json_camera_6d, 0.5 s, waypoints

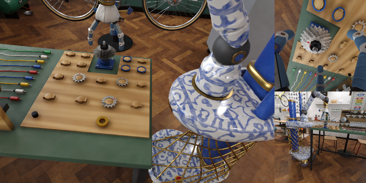R -122 -216 777, -9 71 70, -14 69 -71, 126, tips 0 -70 147, 62 36 147, -62 36 147. Base. Camera 1401, 8 -70 -71
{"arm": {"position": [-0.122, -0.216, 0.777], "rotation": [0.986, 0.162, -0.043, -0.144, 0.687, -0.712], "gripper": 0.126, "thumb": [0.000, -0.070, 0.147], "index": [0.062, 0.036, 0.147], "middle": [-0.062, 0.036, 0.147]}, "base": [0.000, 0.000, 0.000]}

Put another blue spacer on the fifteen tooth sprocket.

{"arm": {"position": [-0.017, -0.185, 0.769], "rotation": [0.942, -0.179, 0.282, 0.325, 0.688, -0.649], "gripper": 0.092, "thumb": [0.000, -0.058, 0.147], "index": [0.043, 0.025, 0.147], "middle": [-0.044, 0.026, 0.147]}, "base": [0.000, 0.000, 0.000]}
